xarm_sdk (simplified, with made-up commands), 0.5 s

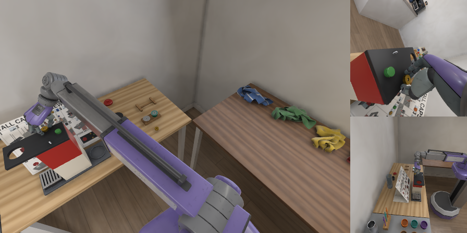R 707 362 305, 27 24 -93, -51 86 7, 29, tips 15 26 122, 24 69 123, 6 69 123, -8 31 76, -18 32 67. Base. Camera 22 129 894, 55 -36 -75, -55 -84 0
arm.set_servo_cartesian([706.9, 361.7, 305.2, 175.9, 20.8, -150.8])
arm.set_gripper_position(261)
arm.move_thumb(15.0, 25.8, 121.8)
arm.move_index(23.7, 69.3, 123.2)
arm.move_middle(6.0, 69.4, 123.2)
arm.move_ring(-8.4, 30.9, 75.8)
arm.move_little(-17.6, 31.6, 66.6)
base.move(0.0, 0.0, 0.0)

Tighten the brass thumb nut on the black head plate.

arm.set_servo_cartesian([709.2, 360.8, 305.3, 175.1, 20.3, -124.6])
arm.set_gripper_position(260)
arm.move_thumb(15.2, 25.7, 121.9)
arm.move_middle(6.0, 69.6, 123.3)
arm.move_ring(-8.4, 31.1, 77.6)
arm.move_little(-17.7, 32.7, 69.7)
base.move(0.0, -0.1, 0.0)
